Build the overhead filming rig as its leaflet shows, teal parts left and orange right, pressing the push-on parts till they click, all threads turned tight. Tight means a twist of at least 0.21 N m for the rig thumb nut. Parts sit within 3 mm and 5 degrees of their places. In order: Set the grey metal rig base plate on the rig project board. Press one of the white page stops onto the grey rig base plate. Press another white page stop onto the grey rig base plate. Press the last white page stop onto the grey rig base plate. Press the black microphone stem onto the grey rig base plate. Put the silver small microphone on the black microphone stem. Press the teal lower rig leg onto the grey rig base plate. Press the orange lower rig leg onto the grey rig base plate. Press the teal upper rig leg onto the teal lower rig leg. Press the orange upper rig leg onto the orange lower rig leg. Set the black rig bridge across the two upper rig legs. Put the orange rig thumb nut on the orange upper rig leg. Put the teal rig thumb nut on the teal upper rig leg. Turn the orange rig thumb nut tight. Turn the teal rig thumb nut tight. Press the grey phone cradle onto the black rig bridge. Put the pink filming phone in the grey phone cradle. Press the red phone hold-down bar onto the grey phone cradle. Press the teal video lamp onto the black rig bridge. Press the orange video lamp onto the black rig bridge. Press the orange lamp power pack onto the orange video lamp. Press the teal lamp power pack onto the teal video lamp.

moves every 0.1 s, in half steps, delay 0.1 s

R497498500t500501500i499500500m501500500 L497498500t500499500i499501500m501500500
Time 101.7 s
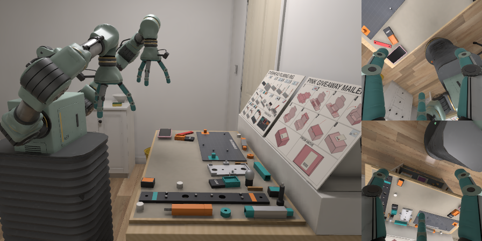C514 R439546470500600500513500599142t500418647i571541647m429541647e416516410 L468529540500600500487500401142t500582647i571459647m429459647e431497594

R497496500t500509500i492496500m508496500 L497496500t500491500i492505500m508505500
R497494500t500512500i490494500m510494500 L497494500t500488500i490506500m510506500
R499492501t500511500i491494500m509494500 L497492500t500489500i490505500m510506500
Rt500508499i491495499m509495499 Lt500492500i491505500m509505500
Rt500506500i491495500m509495500 Lt500494500i490505500m510506500
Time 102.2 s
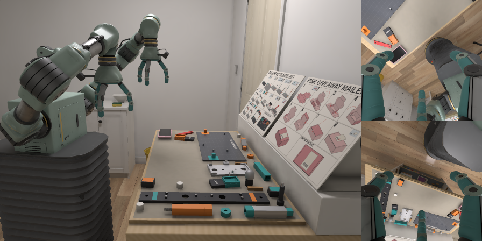C514 R439546470500600500513500599125t500430647i561535647m439535647e416515410 L468528540500600500487500401125t500571647i561465647m439465647e431497594

Rt500505500i491495500m509495500 Lt500495500i490506500m510506500
Rt500506500i490494500m510494500 Lt500495500i491506500m510505500
Rt500507500i490494500m510494500 Lt500493500i490506500m510506500
Rt500508500i490494500m510494500 Lt500492500i490506500m510506500
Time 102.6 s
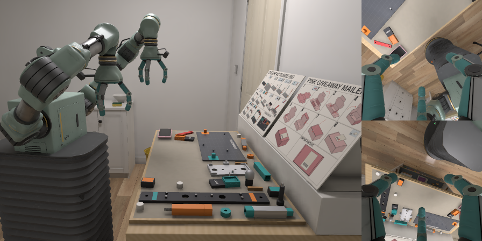C514 R439546470500600500513500599104t500437647i550529647m450529647e416515410 L468528540500600500487500401103t500563647i550471647m450471647e431496594

Rt500508500i490494500m510494500 Lt500492500i490506500m510506500
R496496502t500508500i490494500m510494500 L496498502t500492500i490506500m510506500
R493496502t500508500i490494500m510494500 L494496503t500491500i489506500m510506500
Rt500508500i489494500m511494500 Lt500491500i489506500m511506500
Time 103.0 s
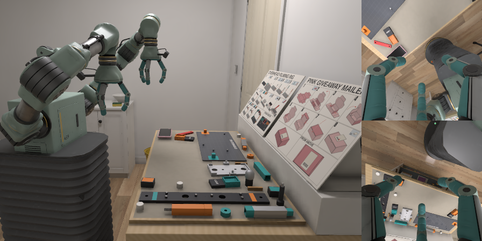C514 R439546470500600500513500599079t500447647i538522647m462522647e416515410 L467528540500600500487500401079t500554647i539478647m462478647e431496594

Rt500511500i489494500m511494500 Lt500489500i489506500m511506500
Rt500512500i490494500m510494500 Lt500488500i490505500m510506500
Rt500512500i495497500m505497500 Lt500488500i495503500m505503500
Rt500512500i496498500m504498500 Lt500487500i496502500m503502500
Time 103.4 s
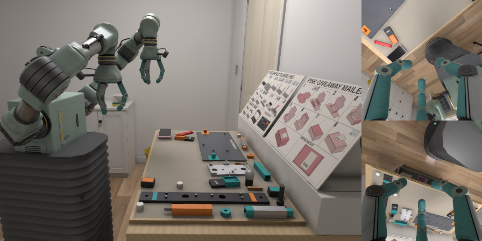C514 R439545470500600500513500599052t500459647i526515647m474515647e416515410 L467528540500600500487500401051t500541647i526485647m474485647e431496594

Rt500507500i498499499m503499499 Lt500497499i496502499m504502499
Rt500510496i484491493m516491493 L497498500t500489496i484509493m516509493
R499496501t500505500i499499500m501499500 Lt500495500i500500499m501500500
R499490501t500510497i490494496m510494496e501494501 L497492500t500488497i489507495m511507495e503496497
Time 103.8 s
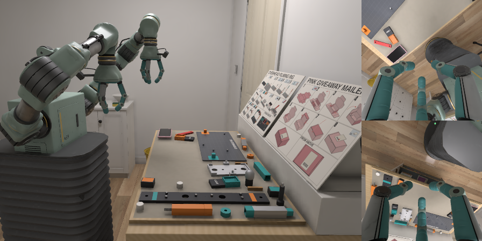C514 R439545470500600500513500599034t500471646i520512645m480512645e416515410 L467528540500600500487500401034t500530646i519489646m481489646e431496594

R499480501t500518493i482489489m518489489e501484501 L497480500t500501502i508496503m492496503e503484497
R497466500t500498501i506503502m494503502e503468500 L497466500t500502501e503468497
R497452500e503456500 L497450500e503456497
R497440500t500489505e499444501 L497438500e501446493
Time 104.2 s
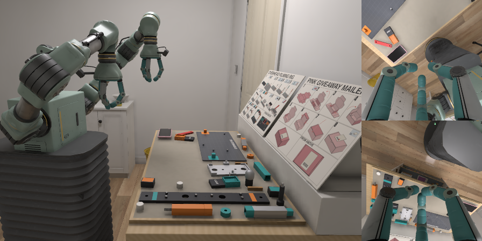C514 R439543470500600500513500599005t500485642i507504640m493504640e415513411 L467525540500600500487500401029t500525646i519489645m481490645e430494594

R497434500e497440503 L497434500e500442492
R497434500e499440504 L497434500e500442492
R496438502e500442503 L497438500e500444494
R499442501e501446501 L499442501e501446496
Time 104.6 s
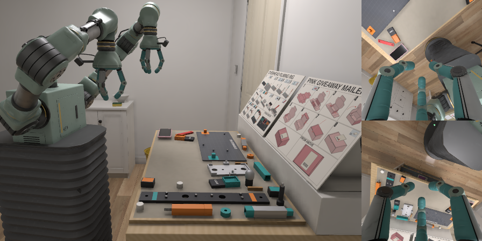C514 R439533470500600500513500599035t500474647i522512647m478512647e415503411 L467515540500600500487500401036t500526646i522487646m478487647e430484593

R499446501e503448500 L497446503e504448498
R499446501e503448500 L497446503e504448498
R497444500e503448500 L496446502e504448498
R496444502e503448500 L497444500e504448496
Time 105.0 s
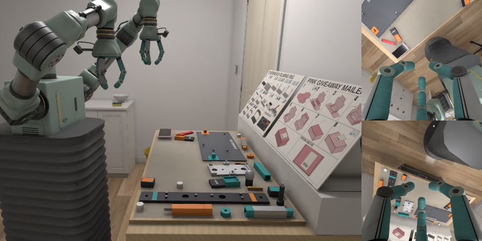C514 R439524470500600500513500599035t500474647i523512647m478512647e415494411 L467506540500600500487500401036t500526646i522487646m478487647e430475593

R496444502e503448500 L497444500e504448496
R497446500e503448500 L497444500e506448497
R497444500e503446500 L497444500e506448497
R497442500e501446501 L497442500e504446496
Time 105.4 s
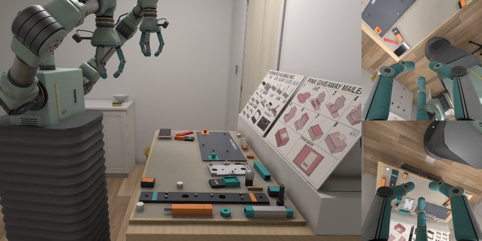C514 R439515470500600500513500599035t500474647i523512647m478512647e415485411 L467497540500600500487500401036t500526646i522487646m478487647e430466593

R499442501e501446501 L497444500e503446497
R499444501e503446500 L496444502e503446497
R496450502e506450500 L496450502e507450501
R496460502e508460497 L497460503e512460505
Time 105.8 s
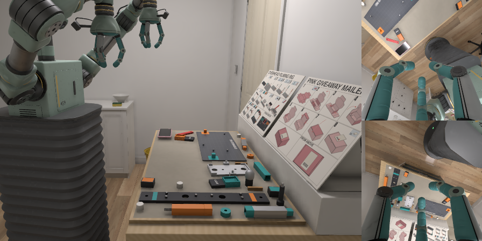C514 R439506470500600500513500599035t500474647i523512647m478512647e415476411 L467488540500600500487500401036t500526646i522487646m478487647e430457593

L499476501e511476502
hold
hold
hold
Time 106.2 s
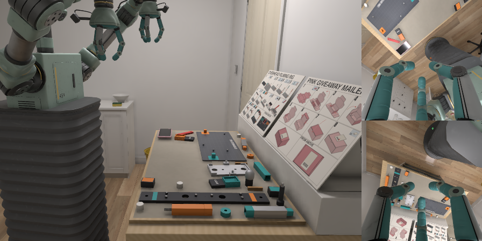C514 R439501470500600500513500599035t500474647i523512647m478512647e416471410 L467483540500600500487500401036t500526646i522487646m478487647e431452594

hold
hold
B501501499
B507504496
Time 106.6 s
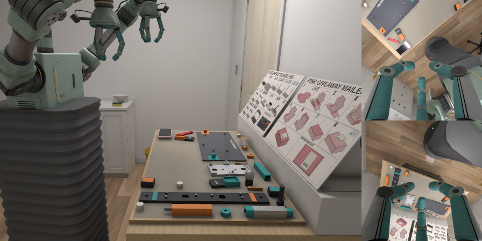C514 R439501470500600500513500599035t500474647i523512647m478512647e416471410 L467483540500600500487500401036t500526646i522487646m478487647e431452594

R499496501 B517510491
B528516485
B537520480
B544524477
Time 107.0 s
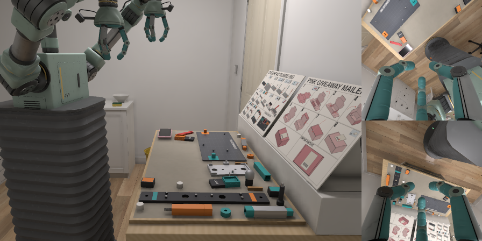C514 R445501470500600501517499599035t500474647i523512647m478512647e420471412 L475483540500600500483500401036t500526646i522487646m478487647e440452595

B547526475
B547526475
B544524477
B539521479
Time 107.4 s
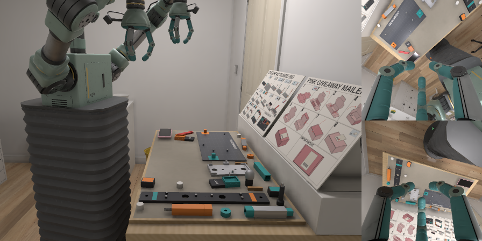C514 R466501473499600500524500597035t500474647i523512647m478512647e433471415 L502484540499600500476500403036t500526646i522487646m478487647e466452596

B531517483
B521511488
B510505494
hold
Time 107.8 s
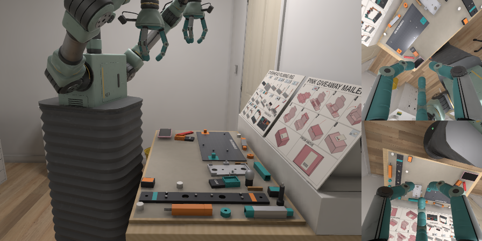C514 R476501473499600500528500596035t500474647i523512647m478512647e442470417 L515484538499600500472500404036t500526646i522487646m478487647e484452597

hold
hold
hold
hold
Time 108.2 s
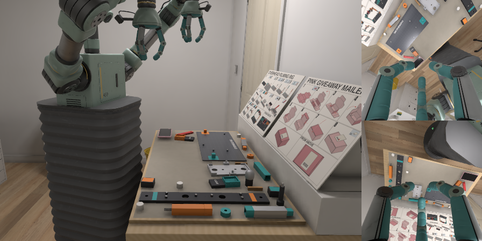C514 R473500472500600500528500596035t500474647i523512647m478512647e442470417 L512483537500600500472500404036t500526646i522487646m478487647e485452596

hold
hold
hold
hold
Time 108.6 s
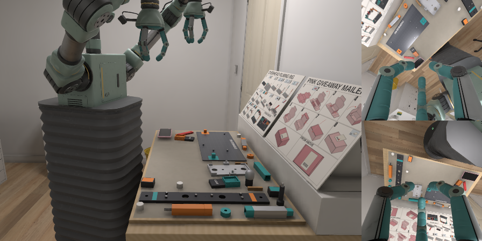C514 R475501472500600500528500596035t500474647i523512647m478512647e443470417 L514484537500600500472500404036t500526646i522487646m478487647e486452596

R499506504500492500500 L498510509500498500500
R512516508500482500500 L505528518500496500500
R526534516500464500500 L514560535500490500500
R539550522500448500500 L520586552500486500500
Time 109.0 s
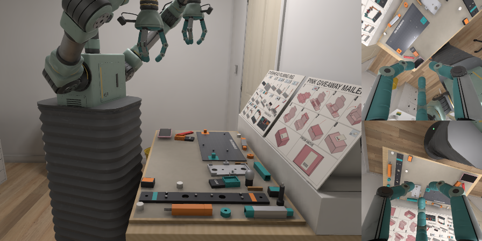C514 R475502473500600500523500597035t500474647i523512647m478512647e443471417 L514486539500600500473500404036t500526646i522487646m478487647e486453597

R546562529500434500500 L524606566500484500500
R549568532500426500500 L524616574500482500500
R548570533501422499500 L523622576500480500500
R549572532501420499500 L523624576500480500500
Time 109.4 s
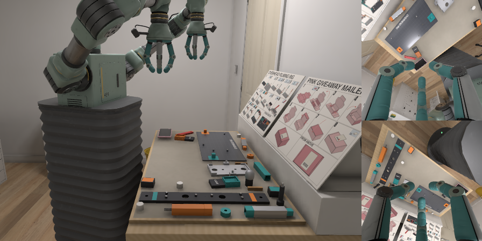C514 R484513477499600500486500599035t500474647i523512647m478512647e450476419 L519504549500600500482500402036t500526646i522487646m478487647e492463609

R551574531501420499500 L521626574500480500500
R552574529501420499500 L524626574500480500500
R551574531501420499500 L524626574500480500500
R551574531501420499500 L524624574500480500500
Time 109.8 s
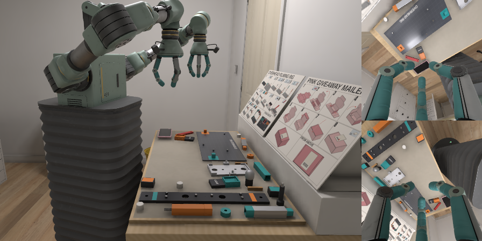C514 R492525482499600501444499583035t500474647i523512647m478512647e457482422 L523525561500600500494500400036t500526646i522487646m478487647e496478623

R552574532500420497500 L524624574499482499500
R552574529500420497500 L524624574500482500500
R551574531501420499500 L524626574501480499500
R552574529500420500500 L524626574501480499500
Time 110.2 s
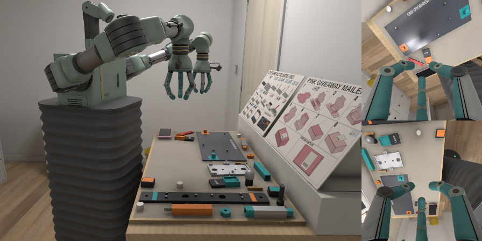C514 R502538487500600500413500550035t500474647i523512647m478512647e464488427 L528546574499600500504500400036t500526646i522487646m478487647e495492635

R552574529501420499500 L523626573501480499500
R552574529501420499500 L524624571500480500500
R551574528501420499500 L523624573500480500500
R551572528500420497500 L524624571501482499500
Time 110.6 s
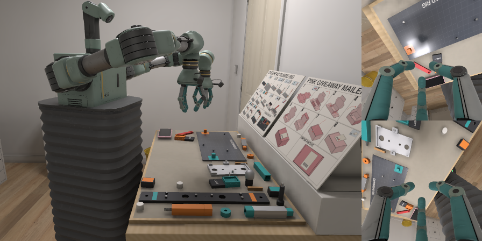C514 R511550493499600501400499506035t500474647i523512647m478512647e470493433 L532567586499600500516500401036t500526646i522487646m478487647e492504643

R552572529500420497500 L521616566500484497500
R552572529501420499500 L518606554500486497500
R552574529501420499500 L511582538
R551574528501420499500 L505556521501494499500
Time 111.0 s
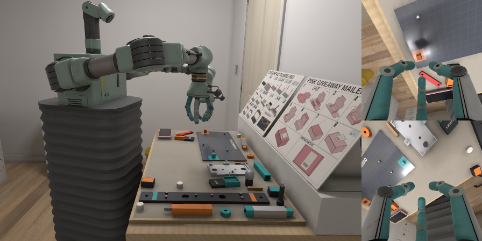C514 R520563498499600500408499462035t500474647i523512647m478512647e476499440 L536586596500600500525500403036t500526646i522487646m478487647e489514647

R551574528501420499500 L500530508
R552572529500420497500 L497512503500498500500
R551574531500420497500
R549572529500420497500
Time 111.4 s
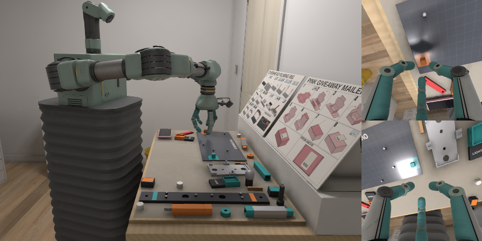C514 R529575502499600500434500425035t500474647i523512647m478512647e481506449 L537592598500600500527500404036t500526646i522487646m478487647e489517648

R544572527500428500500
R538568521500440500500
R525556515501458499500
R514542508500474497500
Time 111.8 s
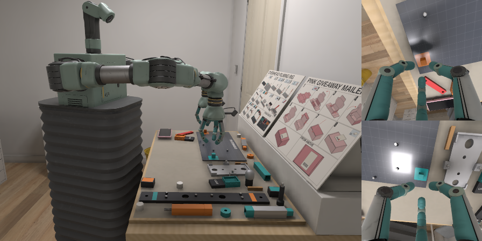C514 R537587507499600500467499406035t500474647i523512647m478512647e485514460 L537592598500600500527500404036t500526646i522487646m478487647e489517648

R506524503
hold
R497500500500498500500
R496498499
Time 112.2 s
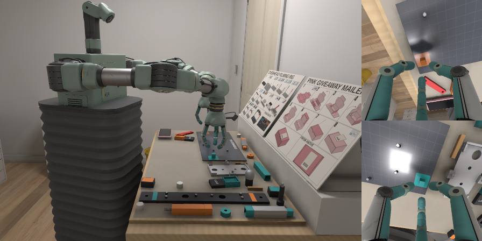C514 R538592508500600500475500403035t500474647i523512647m478512647e485518463 L537592598500600500527500404036t500526646i522487646m478487647e489517648

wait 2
L497496497
hold
R496496496 L498494496
L498494496
R496496496 L498494496
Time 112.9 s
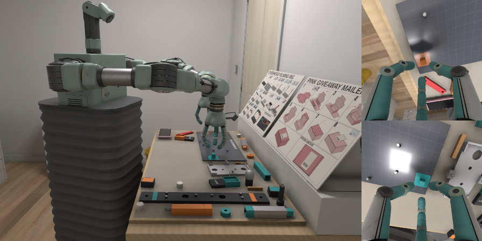C514 R538592508499600500475500403035t500474647i523512647m478512647e485518463 L537592598500600500527500404036t500526646i522487646m478487647e489517648

hold
L497496497
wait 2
R497504497501500499500 L497504497
R497512497 L497512497
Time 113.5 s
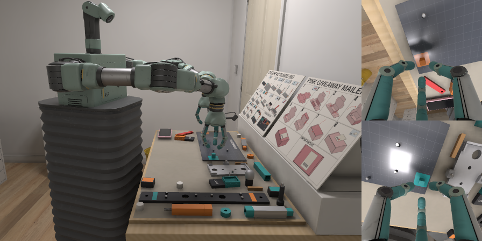C514 R538592507499600500475500403035t500474647i523512647m478512647e485518463 L537592598500600500527500404036t500526646i522487646m478487647e489517648

R497524497 L496524496
R497534497500500497500 L496534496
R496540499 L494542497
R496542499 L496542499
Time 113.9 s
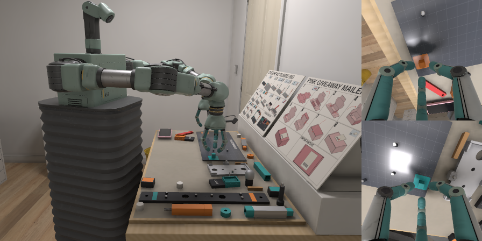C514 R538596507500600500475500403035t500474647i523512647m478512647e485520462 L537596597500600500527500404036t500526646i522487646m478487647e490519647

R496534499 L496536499
R497526497 L497526500
hold
hold
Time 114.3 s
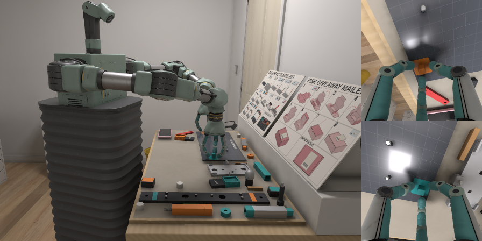C514 R538602507501600500475500403035t500474647i523512647m478512647e485524463 L537602597500600500527500404036t500526646i522487646m478487647e491521646

hold
R496498499
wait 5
L497498500
hold
hold
Rt500505500i496498500m504498500 Lt500495500i496502500m504502500
hold
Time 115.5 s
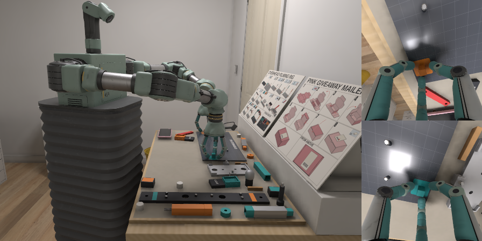C514 R538603507501600500475500403035t500474647i523512647m478512647e485525463 L537603598500600500527500404036t500526646i522487646m478487647e490522646

Rt500505500i495498500m505498500 Lt500495500i496502500m505502500
Rt500505500i495498500m505498500 Lt500495500i496502500m505502500
Rt500505500i496498500m504498500 Lt500495500i496502500m504503500
Rt500505500i496497500m504497500 Lt500495500i496502500m504503500
